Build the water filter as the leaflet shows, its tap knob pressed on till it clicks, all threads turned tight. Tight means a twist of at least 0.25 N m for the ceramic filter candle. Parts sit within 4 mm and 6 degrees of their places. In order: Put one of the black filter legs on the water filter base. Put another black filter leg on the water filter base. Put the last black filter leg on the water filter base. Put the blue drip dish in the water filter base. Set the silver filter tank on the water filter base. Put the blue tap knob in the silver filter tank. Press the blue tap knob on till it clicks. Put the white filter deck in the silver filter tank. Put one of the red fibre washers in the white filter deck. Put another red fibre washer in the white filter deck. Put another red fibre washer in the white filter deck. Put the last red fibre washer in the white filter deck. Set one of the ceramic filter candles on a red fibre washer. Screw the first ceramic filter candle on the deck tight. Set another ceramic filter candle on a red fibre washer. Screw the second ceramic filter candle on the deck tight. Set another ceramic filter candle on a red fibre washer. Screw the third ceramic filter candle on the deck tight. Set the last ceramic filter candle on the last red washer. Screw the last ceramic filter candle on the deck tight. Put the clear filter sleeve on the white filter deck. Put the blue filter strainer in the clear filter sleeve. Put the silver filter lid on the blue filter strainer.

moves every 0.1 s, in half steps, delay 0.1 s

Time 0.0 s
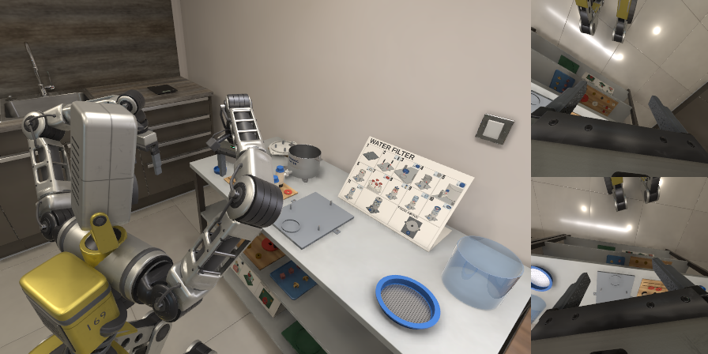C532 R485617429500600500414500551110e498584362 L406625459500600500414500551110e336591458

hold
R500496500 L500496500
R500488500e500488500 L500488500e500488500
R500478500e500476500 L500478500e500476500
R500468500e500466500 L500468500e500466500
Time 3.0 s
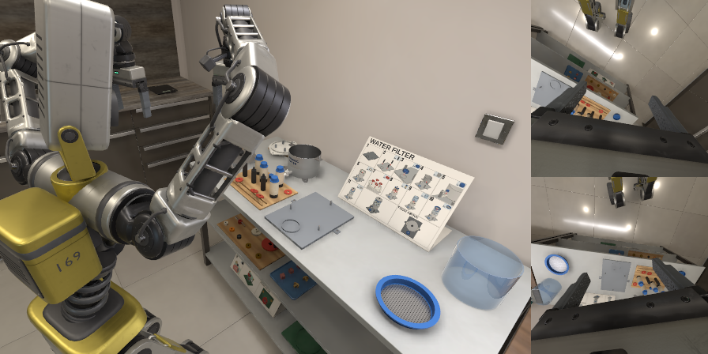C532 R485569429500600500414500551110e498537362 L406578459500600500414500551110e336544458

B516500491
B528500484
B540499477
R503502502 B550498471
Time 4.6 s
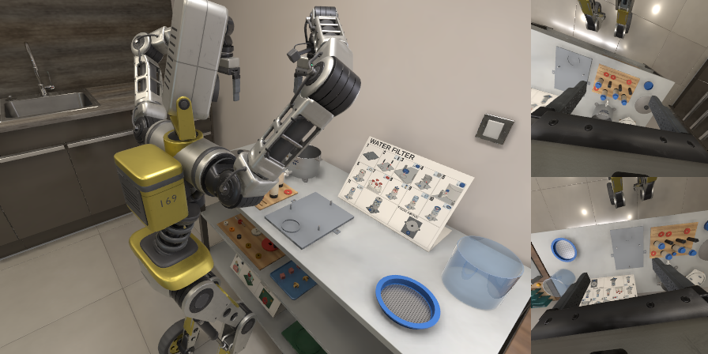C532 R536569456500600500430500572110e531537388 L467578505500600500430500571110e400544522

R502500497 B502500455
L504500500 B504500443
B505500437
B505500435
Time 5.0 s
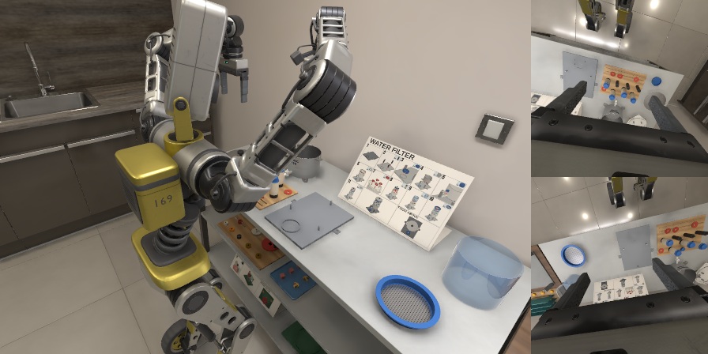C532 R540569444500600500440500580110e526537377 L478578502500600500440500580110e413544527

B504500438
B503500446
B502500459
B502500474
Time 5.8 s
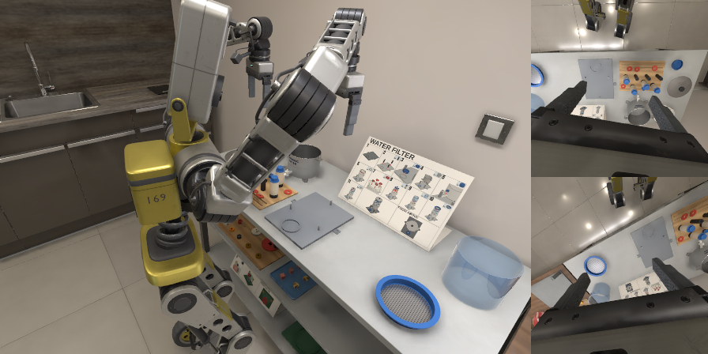C532 R544569421500600500460500592110e515537359 L497578492500600500460500592110e440544532

hold
hold
hold
L502522517499496502460
L506546535498492503460
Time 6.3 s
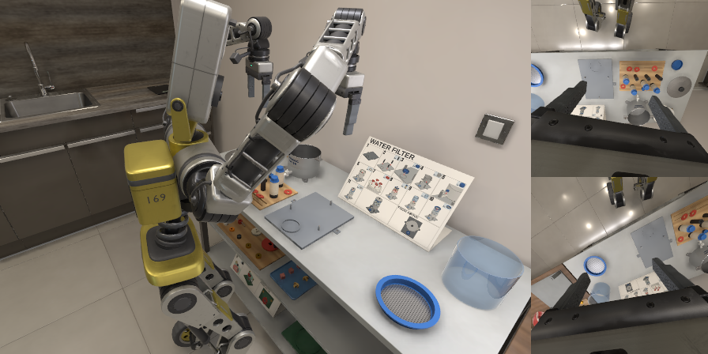C532 R544569422500600500460500592110e515537360 L496578492500600500460500592110e440544532

L508568555497486505460
L511584568496480507470e490542538
L513592571495476509500e491544536
L510592572495474509500e494548536
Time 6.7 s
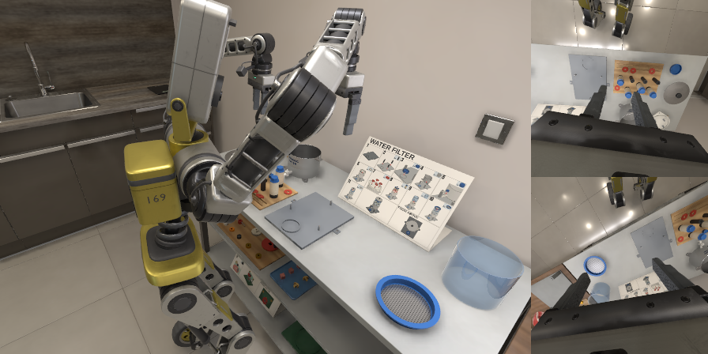C532 R544569422500600500460500592110e515537360 L498592503496600497450500587040e438551539

L510592572494472510500e496548532
L511594570492470510500e498548529
L512598561492470507500e501558530
L509604550492472507500e506566531
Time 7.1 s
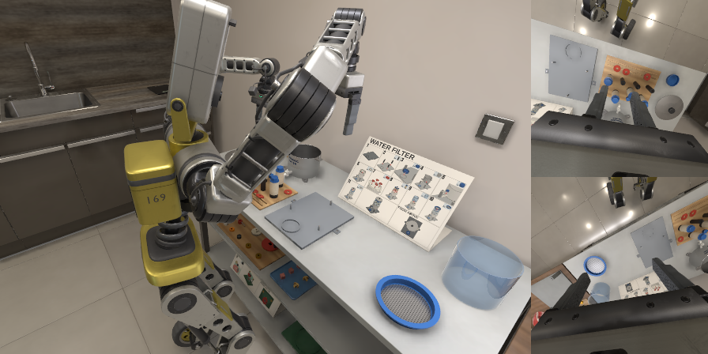C532 R544569422500600500460500592110e515537360 L501613519490599491433500574040e438562547

L506610540493474508500e508568527
L505614528494476506500e509562521
L505616519493478505500e506560517
L504616514494482503500
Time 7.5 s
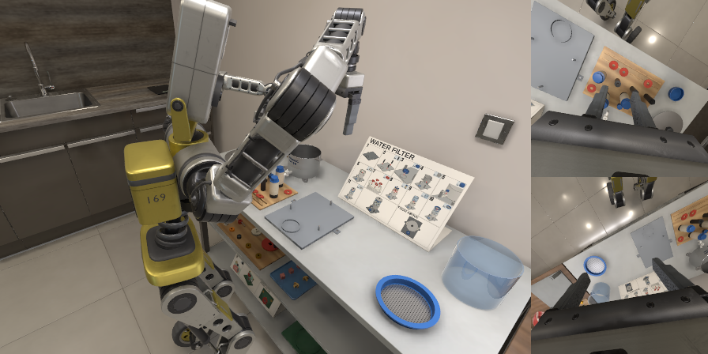C532 R544569422500600500460500592110e515537360 L502637528487597482419500559040e439577553

L501612510497488501500
L502604505e515548506
L501580503
L499554502
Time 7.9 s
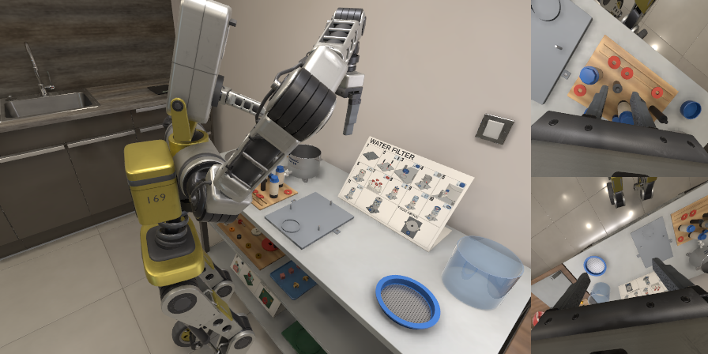C532 R544569422500600500460500592110e515537360 L503663530487597478414500551040e442588555

L500526500
hold
hold
hold
hold
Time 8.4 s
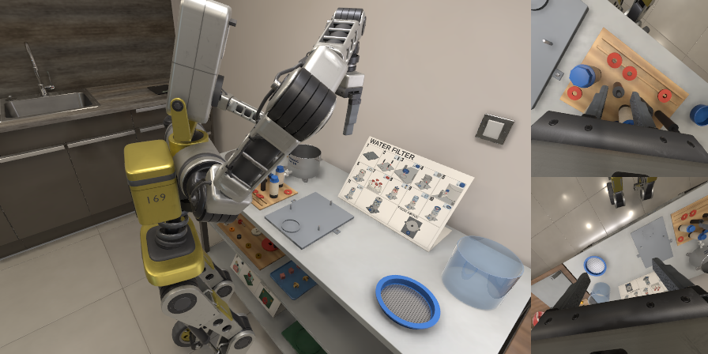C532 R544569422500600500460500592110e515537360 L503670531487597478414500551040e443591555

L498508499500502500500
L498520499
L500540500
L500554500
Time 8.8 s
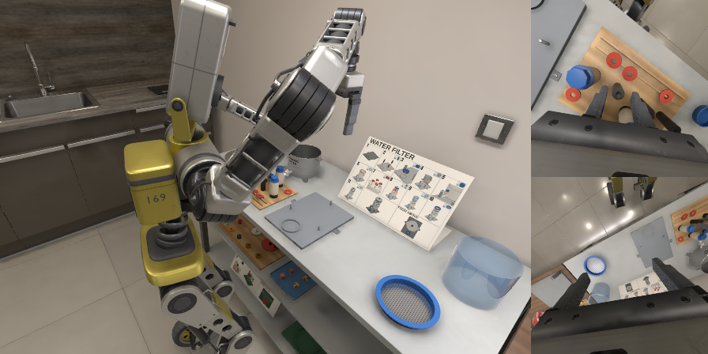C532 R544569422500600500460500592110e515537360 L503673530487597478414500552040e444592555

L500552500
L500540500
L500522500500500500500
hold
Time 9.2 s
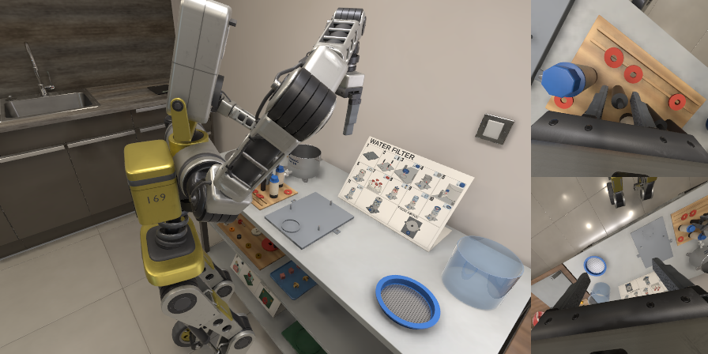C532 R544569422500600500460500592110e515537360 L502683531487597478414500552040e447596554

hold
hold
L500500500500500500460
hold
hold
